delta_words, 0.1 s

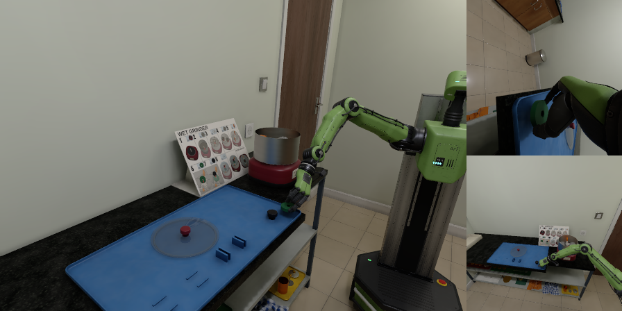R 231 523 955, -57 82 1, -1 0 -100, 33, tips 15 13 124, 15 79 125, 6 44 64, -10 42 57. Base. Camera 569, 1 33 95, 100 -3 0

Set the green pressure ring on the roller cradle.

R left 5 up 45 away 2 tipnear 1 ccw 6 close 15t501513498i501486498m500501499r500500500 B500500500
